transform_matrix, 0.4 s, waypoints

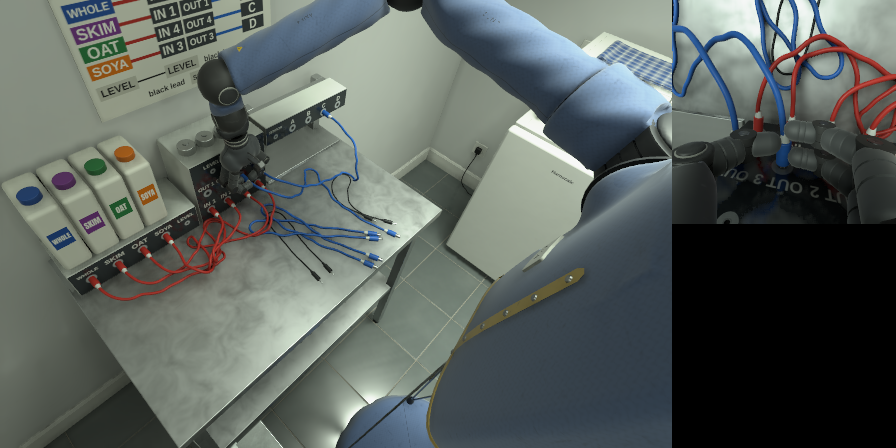R 843 -142 103, 7 -19 -98, 12 98 -18, 4, tips 0 -14 159, 15 9 159, -15 15 161. Base. Camera 244 391 898, 31 -55 -77, -80 -59 10
matrix: -0.991 0.116 0.067 0.843 0.101 0.976 -0.192 -0.142 -0.088 -0.183 -0.979 0.103; gripper: 0.004; thumb: 0.000 -0.014 0.159; index: 0.015 0.009 0.159; middle: -0.015 0.015 0.161
base: 0.000 0.000 0.000

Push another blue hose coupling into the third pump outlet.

matrix: -0.991 0.116 0.068 0.853 0.101 0.976 -0.192 -0.143 -0.089 -0.183 -0.979 0.103; gripper: 0.000; thumb: 0.000 0.000 0.149; index: 0.015 0.001 0.154; middle: -0.015 0.000 0.154
